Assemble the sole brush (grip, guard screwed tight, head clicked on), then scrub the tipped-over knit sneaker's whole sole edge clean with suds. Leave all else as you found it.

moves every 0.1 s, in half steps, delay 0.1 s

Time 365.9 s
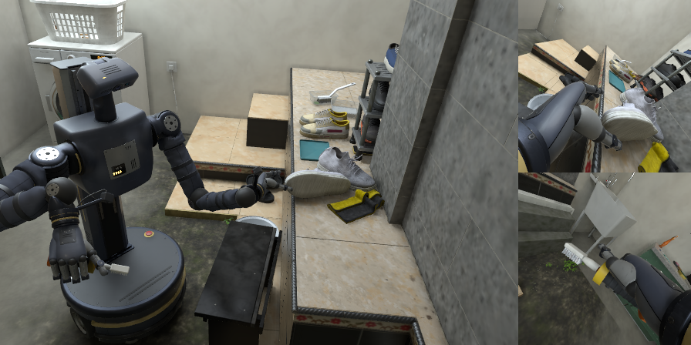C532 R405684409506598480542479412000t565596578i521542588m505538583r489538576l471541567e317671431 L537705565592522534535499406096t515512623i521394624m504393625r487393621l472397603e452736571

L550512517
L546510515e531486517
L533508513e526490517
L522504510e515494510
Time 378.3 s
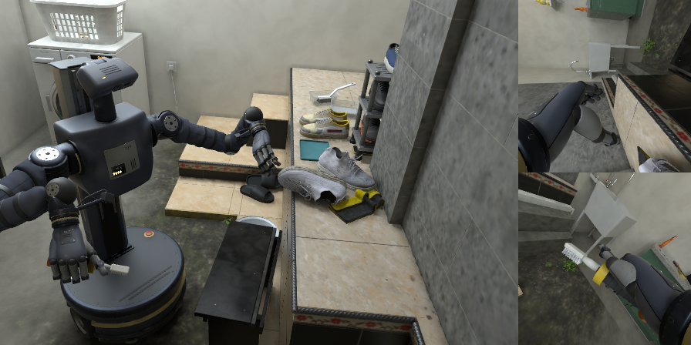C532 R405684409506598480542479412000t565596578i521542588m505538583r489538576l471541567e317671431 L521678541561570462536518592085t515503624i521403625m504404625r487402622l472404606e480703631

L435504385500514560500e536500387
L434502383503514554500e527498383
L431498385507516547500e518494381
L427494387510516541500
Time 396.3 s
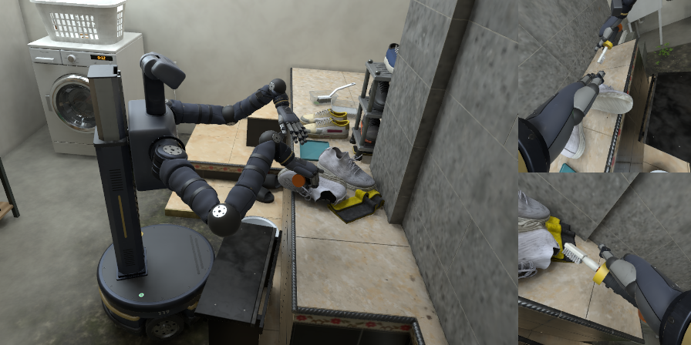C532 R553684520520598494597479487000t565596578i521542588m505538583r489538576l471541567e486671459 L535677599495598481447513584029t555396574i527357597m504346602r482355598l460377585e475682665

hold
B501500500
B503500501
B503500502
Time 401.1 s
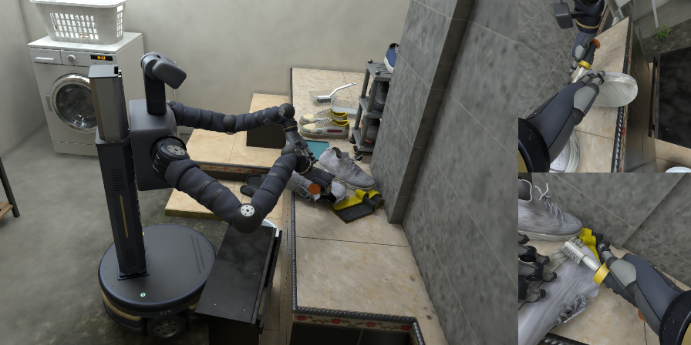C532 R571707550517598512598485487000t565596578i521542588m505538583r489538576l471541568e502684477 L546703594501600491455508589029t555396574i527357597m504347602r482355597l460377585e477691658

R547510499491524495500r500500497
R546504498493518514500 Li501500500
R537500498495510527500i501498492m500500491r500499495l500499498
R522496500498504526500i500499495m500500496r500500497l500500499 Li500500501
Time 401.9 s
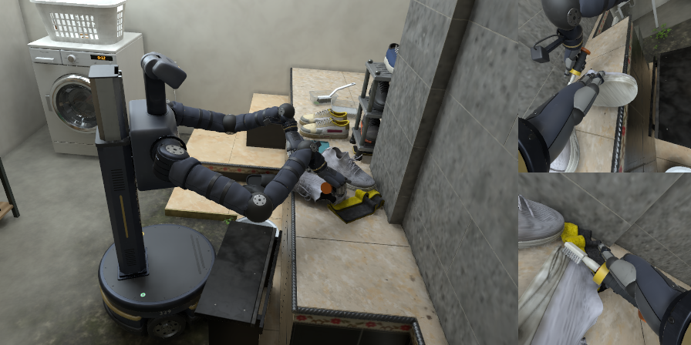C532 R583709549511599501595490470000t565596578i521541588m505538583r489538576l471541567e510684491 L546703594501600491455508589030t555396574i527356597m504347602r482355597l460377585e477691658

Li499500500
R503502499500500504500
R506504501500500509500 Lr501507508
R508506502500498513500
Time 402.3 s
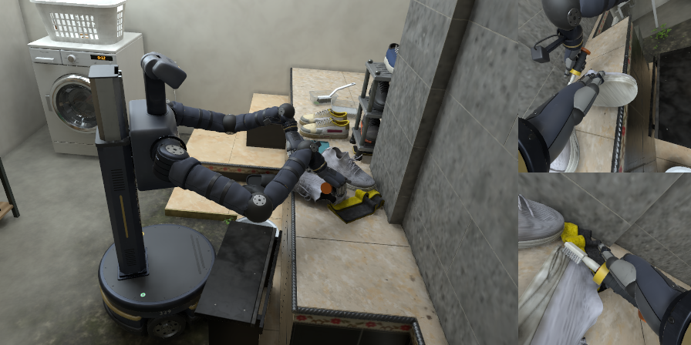C532 R584709549510600501595491470000t565596578i521541588m505538583r489538576l471541567e510684491 L546703594501600491455508589030t555396574i527356597m504347602r482355597l460377585e477691658

R508508502499498515500
R502508501498500504500 Lr502508508
R489508504498500481500i500500496m500501497r500501498l500500499
R474508503500496469500i500499496m500500496 Li501500500
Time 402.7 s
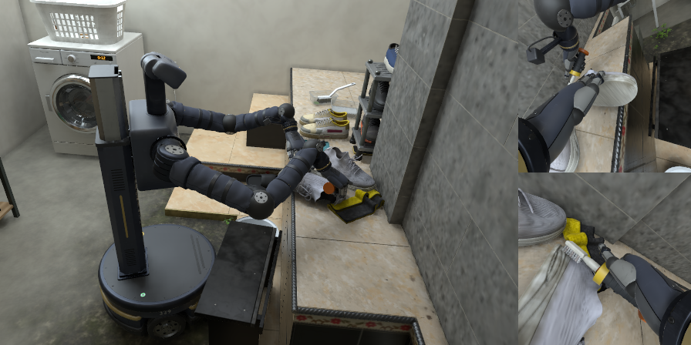C532 R584709549503600501595497470000t565596578i521541588m505538583r489538576l471541567e511683493 L546703594501600491454508589030t555396574i526356596m504346602r482355597l460377585e477691659

R458504503503488463500r500500497 Lr501507507
R449498503505480480500r500500497e465502437 Lm499504505
R452492502509472509500i501498492m500500491r500498495l500499498
R459488502510470525500 Lr501508507
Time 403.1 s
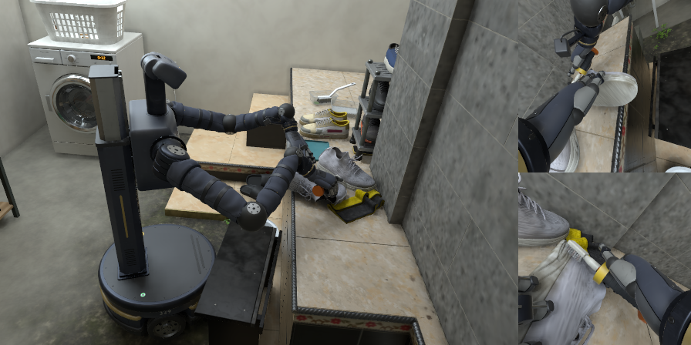C532 R577710549525597506595477477000t565596578i521542588m505538583r489539576l471541567e505686482 L546703594501600491454508589030t555396574i527356596m504346602r482355597l460377585e477691659

R465488502511476523500 Lm500503504
R477494502508484515500l500500498 Lm500503503
R490498502r500500496 Lr501509509
R499500502499496502500 Li500501500m499505505r501508508
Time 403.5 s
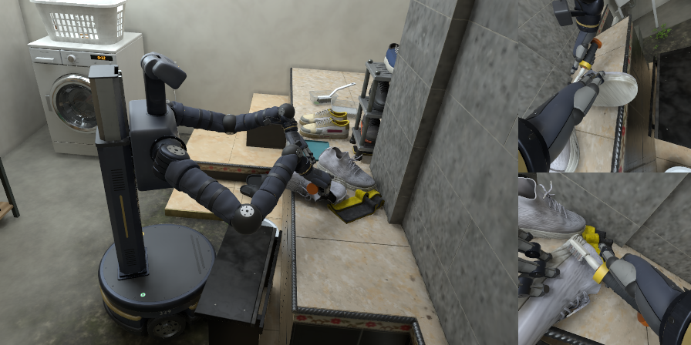C532 R569707550509598516599492492000t565597578i521542588m505538582r489537575l471540565e501684476 L546703594501600491455508589030t555396574i527356596m504346602r482355597l460377585e477691658

Rl500500498 Lm499504504
Lm500505504r501508508
Lm500503503
R508502502496500500500l500500498 Lm500503502
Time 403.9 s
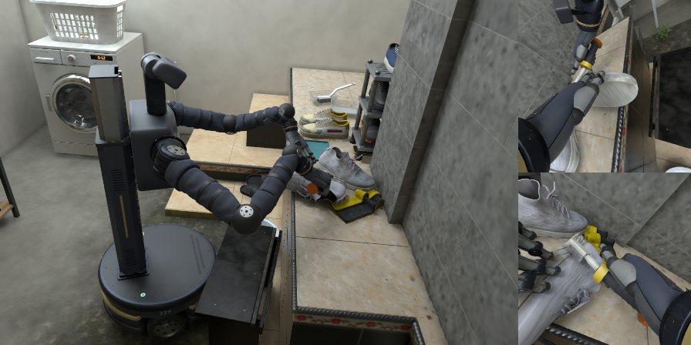C532 R568707550508598517599493493000t565597578i521542588m505538582r489537575l471541563e501684476 L546702594501600491455508589029t555396574i527357596m504347603r482357598l460377585e477691658

R519504503491504495500 Li500500501m500503502r502507508
R529510504489512486500 Lm501503502
R539516502487520473500r500500496 Lm501502501
R544516502487524478500 Lm501502500r502505506
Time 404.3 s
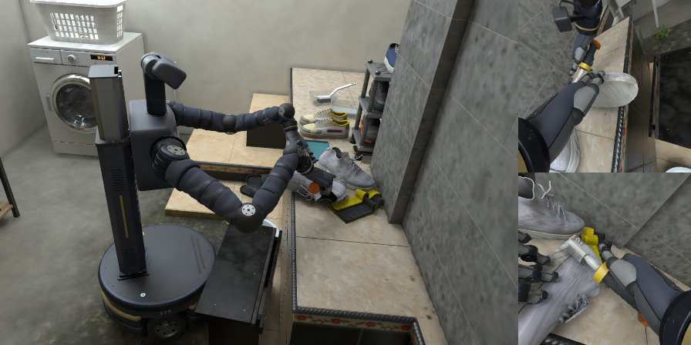C532 R572708550514598512599487489000t565596578i521541587m505538582r489537574l471541562e503684478 L546702594501600491454508589029t555396574i527357597m504347603r482356599l460377585e477691658

R551512501489524499500 Lm501501499
R552506499491520522500 Lm501500498
R546500498492510543500 Lm500502500r502505506
R537496498495502549500 Li499501501m500499497r501505506
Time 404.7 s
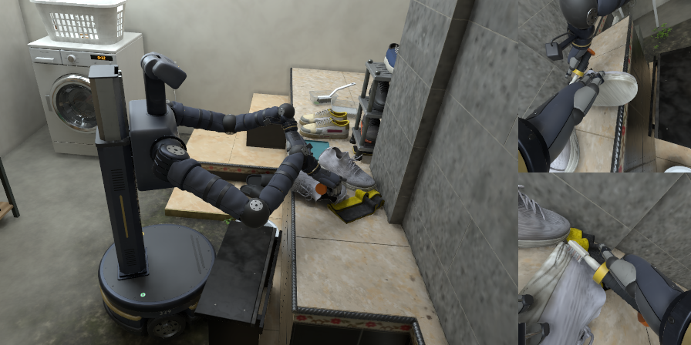C532 R582710550517598502595484474000t565596578i521541587m505538582r489537574l471541562e509686488 L546703594501600491454508589030t555396574i527356596m505346600r483354597l460377585e477691659

R530498499496500543500l500500498 Lm500498497r501506507
R518498500496500529500 Lm500502503
Li498502502m499499501r501507508
R503500499499500502500i500499494m500500493l500500499 Li498502503m499500502
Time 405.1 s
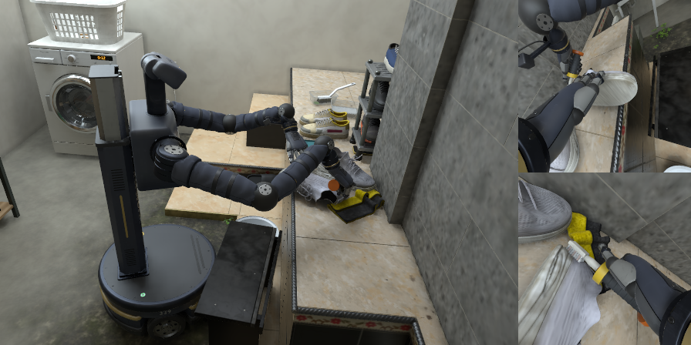C532 R587709550486599499596513473000t565596578i521541587m505538582r489537574l471541560e515680502 L546703594501600492454508589031t555396574i527355595m505345598r483354596l460377585e477691659

R501502498500500500500i500500496m500501497r500501498 Li499502503m499501503
Ri500499496 L498514499m500502503r501507507
Ri500500496l500501500 Li499503503r500507507
R503502499 Lm500502502
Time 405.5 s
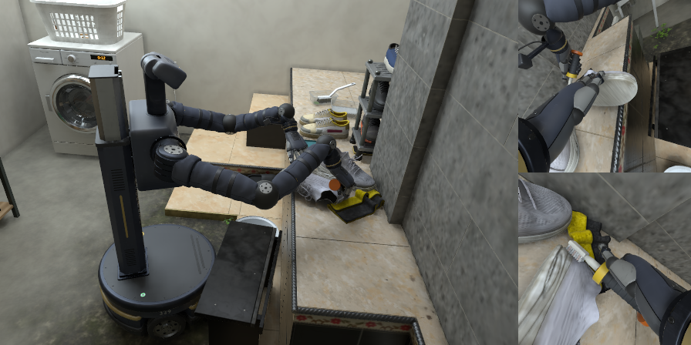C532 R587709550485599499595514473000t565596578i521542588m505539582r489537575l471541559e515679502 L546703594501600492454508589031t555396574i527356596m504345600r483354596l460377585e477691659

Ri500499495 Lm500502502r500508507
Lm500502503r501508507
Ri500498493m500500494r500499496l500500499 Lm501502503
R501498503498492499500m500499493 Lr501506506
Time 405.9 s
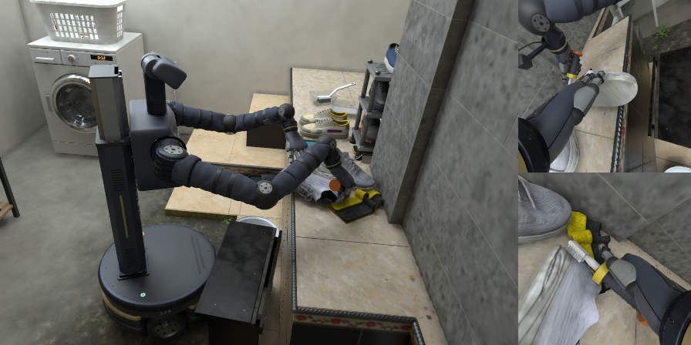C532 R587709550485599499595514473000t565596578i521542588m505539583r489538575l471542559e515679502 L546703594501600491455508589030t555396574i526356596m504346601r482355596l460377585e477691658

R500494504499482497500 Lm501503503
R507498504499484511500i500499496m500500497r500501498
R519504503498490526500i500499495m501500496r500501497
R528514507498490530500
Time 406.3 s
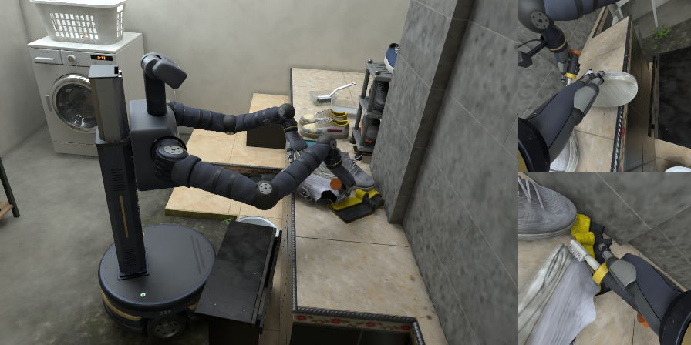C532 R588708550483599497597516481000t565597578i521542588m505538582r489537575l471542558e515678503 L546703593501600492455508589030t555396574i526356597m504346601r482355596l460377585e477691658

R528522507497490528500 Lr501506507
R524526510497492523500i500498492m500500492r500499495l500500499 Li500503503
R520528514496494516500
R514524516497496510500l500500499 Lr501507508
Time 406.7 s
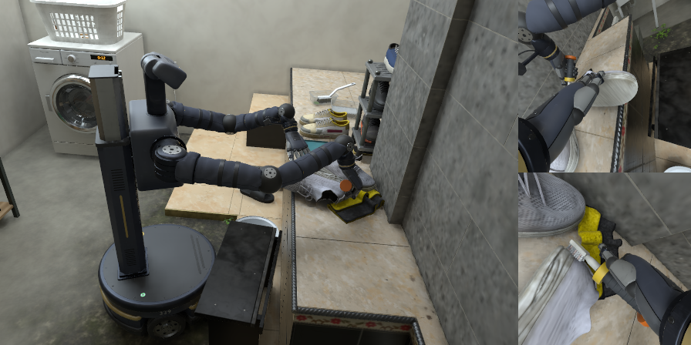C532 R593711551464593495592535486000t565596578i521542588m505538582r489537575l471542558e519673519 L546703594501600492454508589030t555396574i527356596m504346601r482355597l460377585e477691658

R509520513l500500499 Lm500503504r501508509
R505516507l500500499 Li500503504r501509510
Rl500500499 Lr501508509
Rl500500499
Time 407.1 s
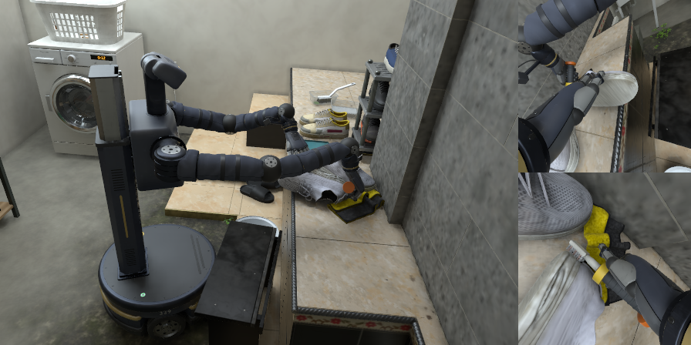C532 R595715554460591495591539487000t565596578i521541587m505538581r489536574l471542557e519670528 L546703594501600491454508589030t555396574i527357597m504346602r483355598l460377585e477691658

Ri500499495m500500496r500501497 Lm500503503
Lr500507507
R500496500498496499500i500498493m500500493r500500495l500500499 Lm500503502r501508508
R498490499498494499500 Li499502502r500507507
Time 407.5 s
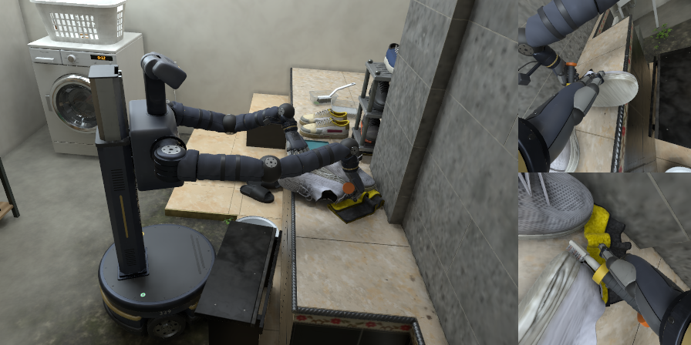C532 R595715554460591494591539487000t565596578i521541588m505539582r489537575l471542556e519670528 L546703594501600491454508589029t555396574i527357597m504347602r482356598l460377585e477691659

R496484496499496497500l500500499 Lr500507507
R490478493501498494500l500500499 Lm500504504
R485478490502500487500e496514428
R480480490504502484500l500500499
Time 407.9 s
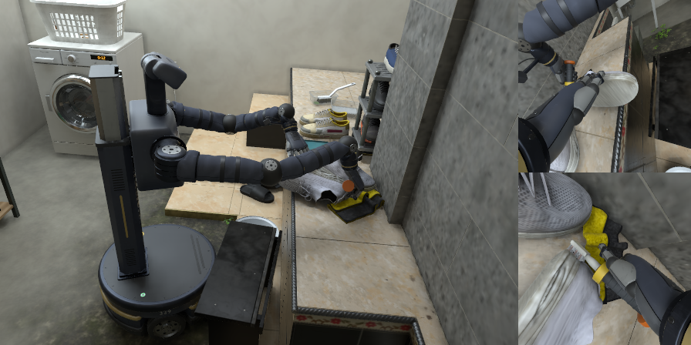C532 R594712553463592493592536488000t565597578i521541588m505539581r489537574l471542555e519671523 L546703594501600491455508589029t555396574i527357597m505347602r483355598l460377585e477691658

R480484495502504483500l500500499 Lm499504504
R482488500503502486500 Lr499507507
R495498502501498498500r500500496l500500499 Li498501501m499504504
R511508501499496511500r500499496
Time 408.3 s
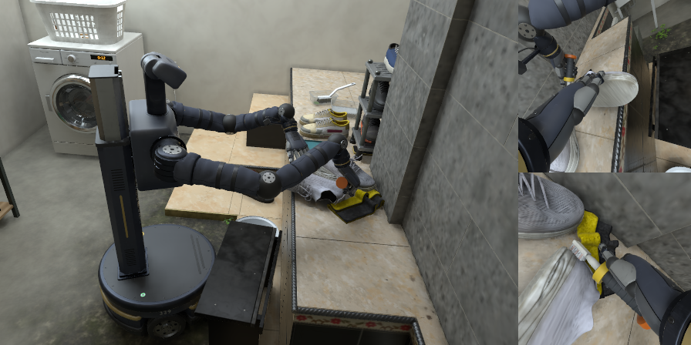C532 R591709551474597495596525486000t565596578i521541587m505539580r489536572l471542553e517675509 L546703593501600491455508589029t555396574i527357597m505348602r483355598l460377585e477691658

R521518508498494517500i501499493m500499495r500500496l500500499
R523522512499492520500 Lr500506506
R520524514499494515500i500499493r500500496l500500499 Li500501501m500503505
R514526516499496511500m500499495
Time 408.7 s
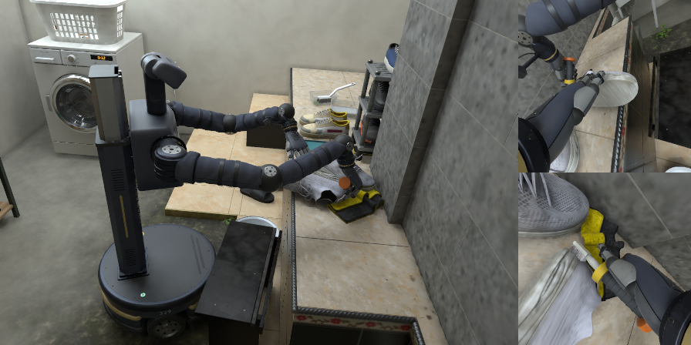C532 R593711552464593494593535489000t566596578i521540587m505538579r489536571l471542552e519672520 L546703594501600491455508589029t555396574i526357597m504348602r482356598l460377585e477691658

R512524513l500500499 Lm500503504
R508520511
R503510504l500500499 Lm500504504r501506506
R499496497 Li500501502m500503503
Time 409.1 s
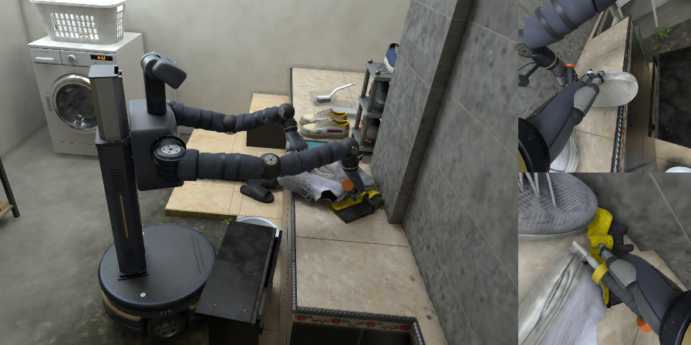C532 R595716555460591493591539490000t566596578i521540587m505538578r489536571l471542551e519669531 L546703594501600491455508589030t555396574i526357597m504347602r482356598l460377585e477691659

R496486491499500497500 Lm500502502
R493480487500500496500l500500499 Lm500502503r500506507
R490478484500502491500
R485478486502504487500 Li499502502m500502503
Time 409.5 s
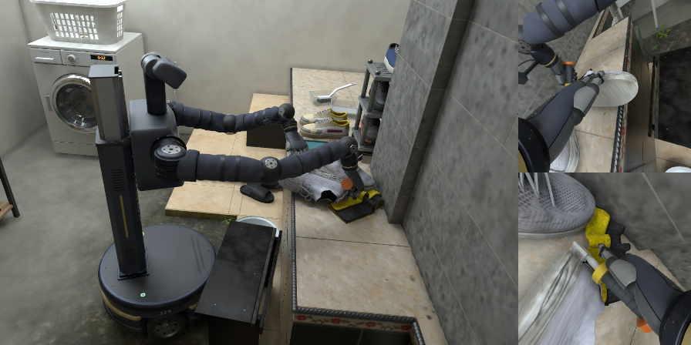C532 R594713554462592493592538490000t566596578i521540587m505538578r489536571l471542551e519671525 L546703594501600491455508589030t555396574i527356597m505346601r483355597l460377585e477691658

R480480490502504483500l500501499 Lm499506506
R477484493502506479500 Lm499506506
R474490498502506474500m500499495 Li499501501m499505505r499506507
R475494501502504470500r500500496l500501499 Lm499502502
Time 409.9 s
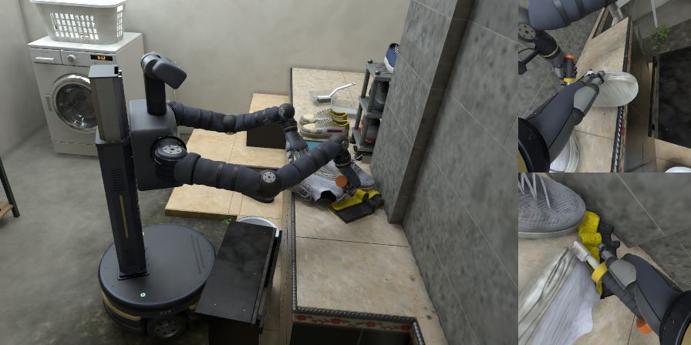C532 R591709551474597495596525486000t566596578i521540587m505537578r489536570l471543549e517675509 L546703594501600491455508589029t555396574i527357597m505347603r483355598l460377585e477691658

R479498503503502468500m500499495e477518435 Lr499505505
R479502503504500466500r500500496e475520438 Lr499506506
R473508500504498457500i500499493m501500495e468532435 Lr499505505
R467508499506496449500i500499494e460534428 Lr499506506
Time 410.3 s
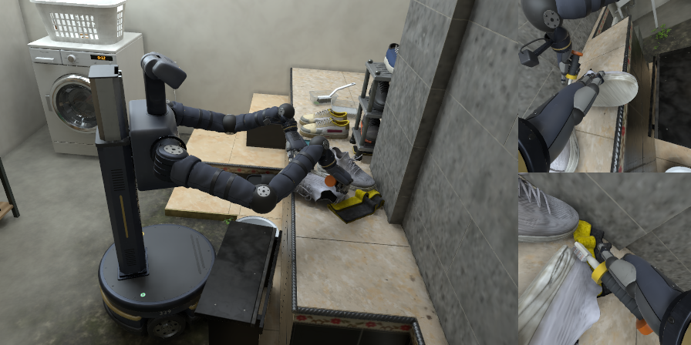C532 R586708551499600497599500484000t567595578i521540586m505537577r489536567l471543549e513680495 L546703594501600491455508589030t555396574i527356597m504346601r482355597l460377585e477691659

R455504500506488461500i500500496m500501497r500501499l500500501e459520430
R448498501507478481500i500500495r500501498 Lr500507507
R451494500508472506500m500501496 Lm500503503
R456488498509468527500m500501496r500501498
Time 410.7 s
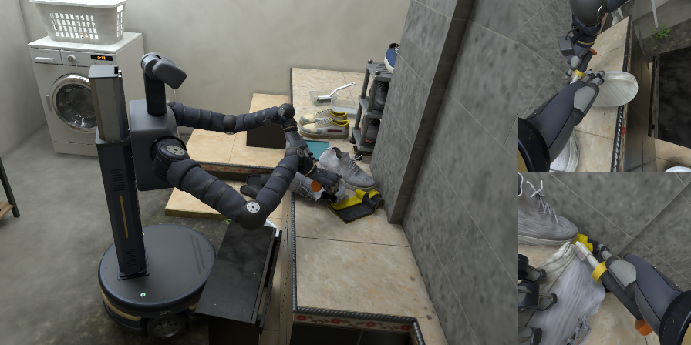C532 R578708551528596504596473491000t567595578i521540587m505537577r489537565l471543549e504685481 L546703594501600491455508589030t555396574i526356597m504346602r482355597l460377585e477691658

R460486500509472527500i500498492m500499494r500500497l499500498 Lm500503503
R466490501507478517500 Li500502501
R487500500501490507500r500500497
R513506502496504500500r499500497
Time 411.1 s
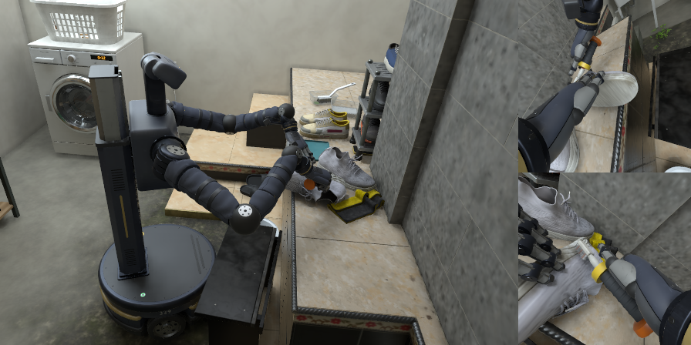C532 R569705551512598515599487508000t566596578i521539586m505536577r489537562l470543548e500682474 L546703594501600491455508589030t555396574i526357597m504347602r482355597l460377585e477691658

R529514504491514491500r499500497l500501499 Li500501501
R537518503490522484500r500501497 Li501500500
R535518502491522478500r500501497 Lr501506506
R528516503491520478500r500501497
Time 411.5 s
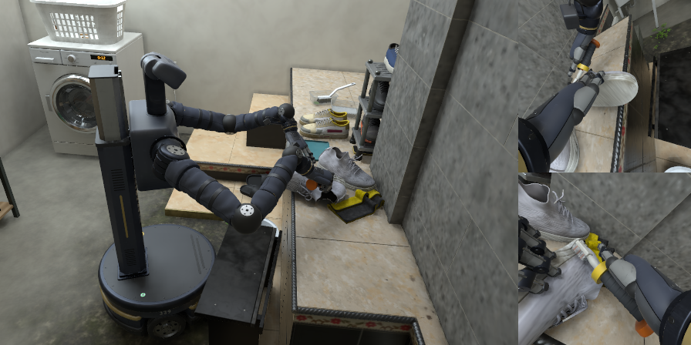C532 R573707551519598510598481500000t566595578i521539585m505536576r488538558l470543547e502684477 L546703594501600491454508589029t555396574i526357596m504347602r482355597l460377585e477691658

R517510502495512484500r500501497l500501499 Li501500501
Rr500501497 Lm500503504r501507507
R503504499496502498500 Li500501502
R502502501r500501498 Li500502503m500504504r501507508
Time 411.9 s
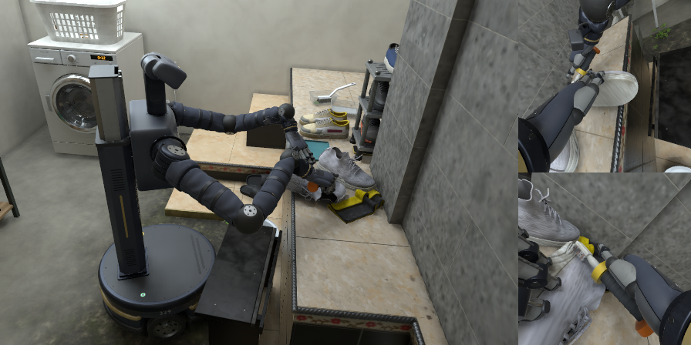C532 R577708551531595506595469492000t567595578i521539585m505536576r488539554l471543547e503686479 L546703594501600492455508589030t555396574i527356596m504346601r482355597l460377585e477691658

Ri500500496m501501498r500501501l500500501 Li500503503m500504504r500508508
Rm501501497r500501500 Lr500507508
Rr500501500
Rm500501497r500501500l500500501
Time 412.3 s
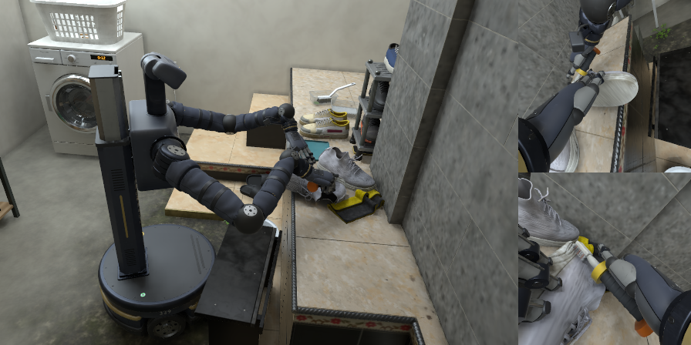C532 R577709551532595505595469492000t567595578i521539586m505536576r488540554l471543547e503686479 L546703594501600491455508589029t555396574i527357597m504347602r482355598l460377585e477691658

Ri501499494m500499496r500501498l500501498 Li499502503
R502500501i500500496m500501498r500501501l500501500 L500506509m500503504
R503494499m500501497r500501500l500500501 L499494515
R501484498i500500495l500500501 L502470528r501506506
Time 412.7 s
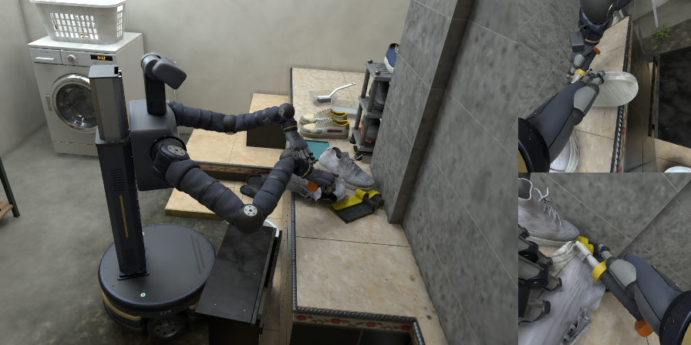C532 R577708551531595505595469492000t567595578i521539586m505536576r488542552l471543547e503686479 L546702594501600492455508589029t555396574i527357597m504347602r482356598l460377585e477691659

R499472497i500500496r500501500l500500501 L503444538i500501501
R497464501501498498500i501498493m500499496r500501498l500500498 L510422530501490503500i500499499m500499499r501500500
R496460507502498496500 L520412514497476501500i501498498m500498497r500495495
R496466516505494489500e500488496 L530410497493462501500m500497497r499494494
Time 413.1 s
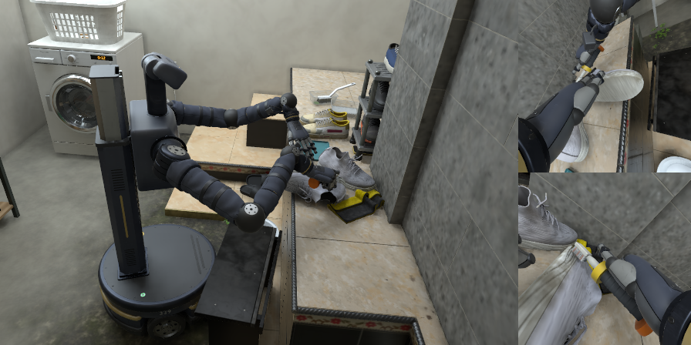C532 R577703551532595505595469492000t567595578i521539586m505537576r488543553l471543548e504685479 L547692601498600493452505587027t555396574i526358599m504349605r483361604l460377585e478683660

R494470526510486480500r500501498 L539410486491452500500i500499499
R490474533511484474500i500499494l500501499 L542412483491448500500i500499499
R488478537513484475500 L541412485489446499500i500500499e511432479
R491480540513484475500r499501498 L539416490490448497500
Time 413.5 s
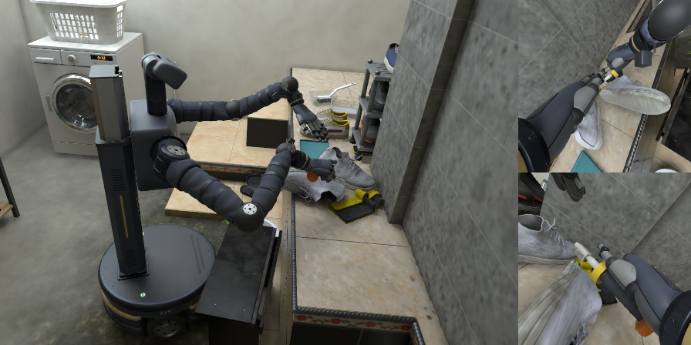C532 R576696557543589513590457497000t567595578i521539586m505536576r488543551l471543546e503684478 L555672598501599487426509566030t555396574i527356597m504346602r482355598l460377585e481671656

R491480540512482472500 L531420496492450498500
R491484536512482472500 L524438497492462498500
R492486529513484475500r500501498 L517460497495476497500
R492490529513484475500 L508480502498486499500
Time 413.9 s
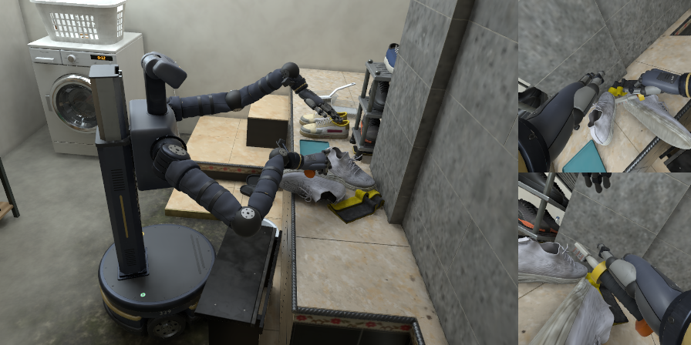C532 R575692566557577527580440504000t567595578i521539586m505536576r487542549l471543546e501687477 L562655597507598482407513536030t555396574i527357596m504346602r482355598l460377585e482658651

R492492529513484475500 L502494501
R492492529514484473500r500501498 L500500500
R493492528514482473500
R494494526510484476500
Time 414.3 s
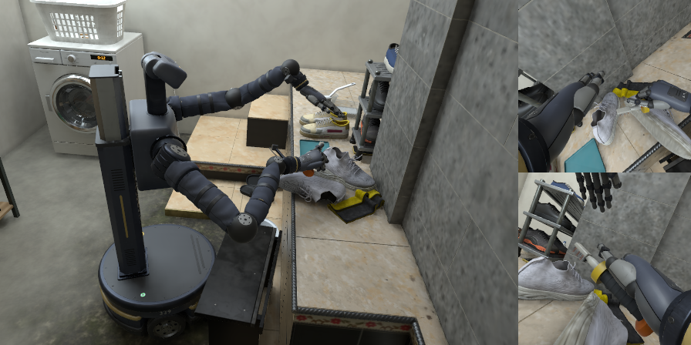C532 R573689573566562542566425506000t567595578i521539586m505536576r488542548l471543546e498693476 L564653597508598481405514529030t555396574i527356596m504346602r482355598l460377585e482656650

R494494524510486480500r500501498
R495494518507490486500e496518504
R497498510505494491500e498510504
R500500504503498495500e499506502
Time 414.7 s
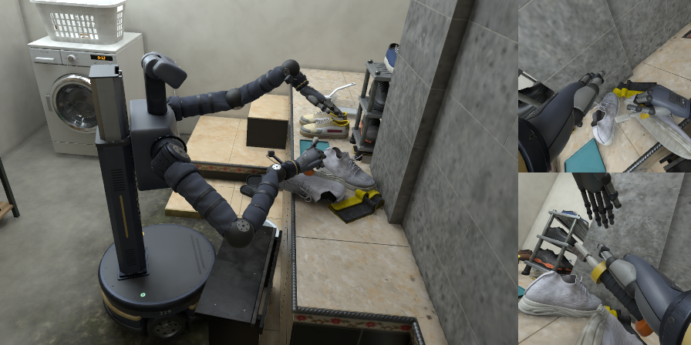C532 R572687578570548553553416507000t567595578i521539586m505536576r488542546l471543546e496699477 L564653597509598481406514530030t555396574i527356596m504346602r482355598l460377585e482656650

R499500502
hold
hold
hold
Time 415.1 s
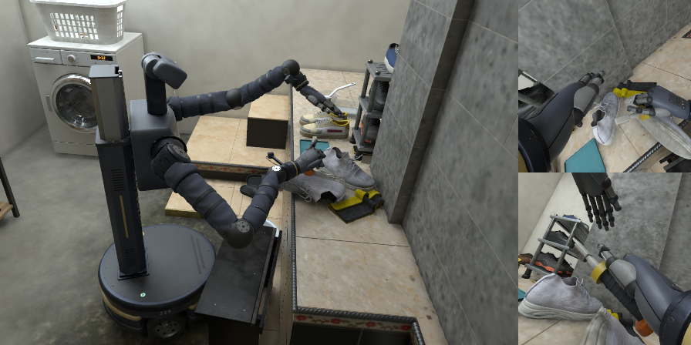C532 R572687579570546554551414506000t567595578i521539586m505536576r488542546l471543546e496700477 L564653597509598481406514530030t555396574i527356596m504346602r482355598l460377585e482656650

hold
hold
R497498501
hold
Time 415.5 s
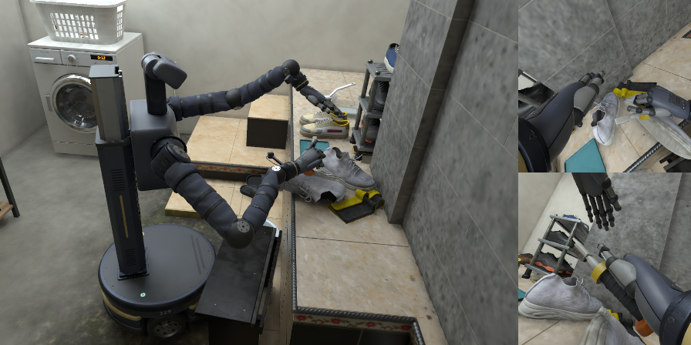C532 R572687579570546554551414506000t567595578i521539586m505536576r488542546l471543546e496700477 L564653597509598481406514530030t555396574i527356596m504346602r482355598l460377585e482656650

hold
R500498500
hold
Lt502501501i500501502
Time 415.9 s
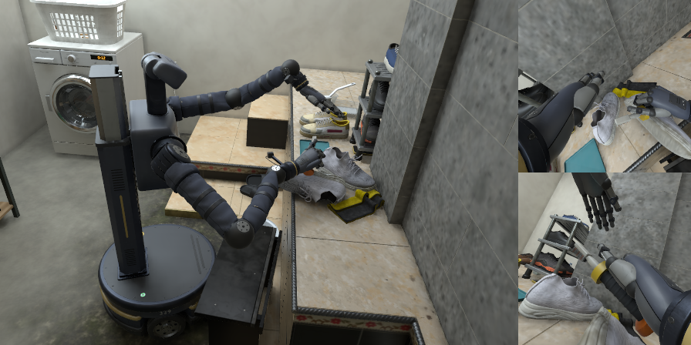C532 R572687579570546554551414506000t567595578i521539586m505536576r488542546l471543546e496699477 L564653597509598481406514530030t555396574i527356596m504346602r482355598l460377585e482656650

Lt516514509i499507509m500505505r500505504l500500501
Lt523541526i499515516m501516513r502539522l501512510
Lt506570542i498529522m502532519r505586510l509554518
Lt466588542i498529518m502535516r507592472l517580491
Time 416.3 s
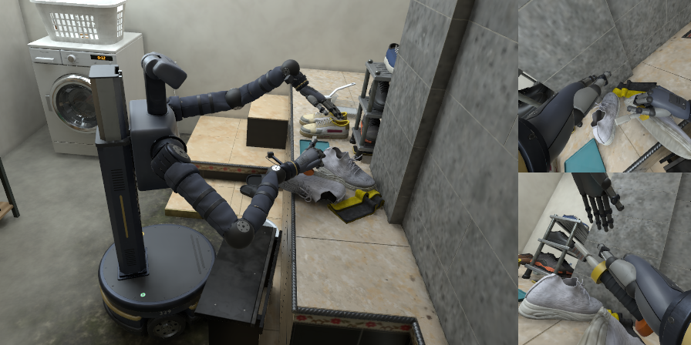C532 R572687579570546554551414506000t567595578i521539586m505536576r488542546l471543546e496699477 L564653597509598481406514530037t570410584i526363605m505353609r483367607l460380588e482656650

Lt445577525i498519511m501529509r506561448l516565463
Lt454547507i499510505m500516503r503520462l514528459
Lt477523497m500507501
Lt488509497r500500494l501500494
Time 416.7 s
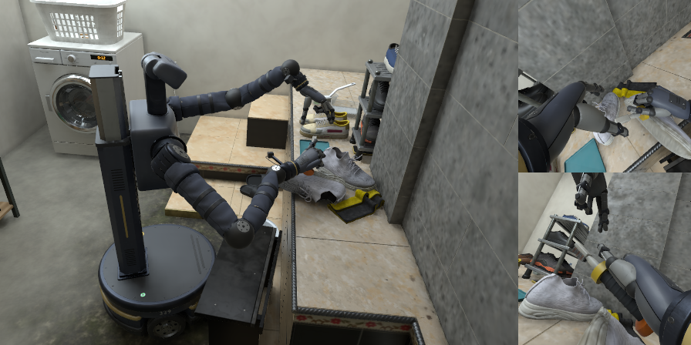C532 R572687579570546554551414506000t567595578i521539586m505536576r488542546l471543546e496699477 L564653597509598481406514530096t528504626i524391623m506391625r490460572l478461566e482656650

L498502499501500498500t493493500i500508501m500507500
L498510495506500496500t495484501i500512501m500512500
L496524489513500493500t498484501i500513501m500512500
L495540484521498486500t499487500i500512500m500512500
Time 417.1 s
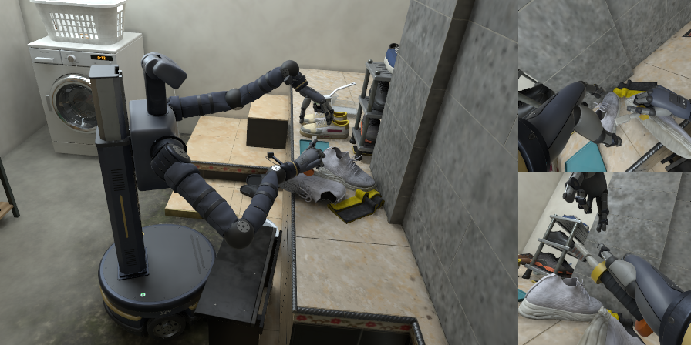C532 R572687579570546554551414506000t567595578i521539586m505536576r488542546l471543546e496699477 L564654597510598483406515530087t516503624i524402625m506400625r490460566l479461560e482657650

L494548481524496483500t500487500i500512500m500512500
L497546485521498486500t500487500i500511500m500512500
L498536490515500492500t500494500i500512500m500512500
L502528496t500497500i500505500m500510500
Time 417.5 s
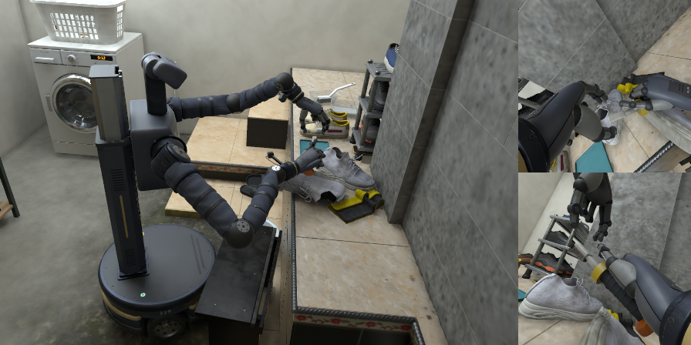C532 R572687579570546554551414506000t567595578i521539586m505536576r488542546l471543546e496699477 L563663594520598499407520531055t515486624i524417625m506415625r490460566l479461560e483662652

L503522499t500498500i500505500m500505500
L504520502500500500500i500503500m500503500
L504520502t501494499i500505499m500503499r500500499l500500499
L504518500t500499500i500501500m500501500r500500499
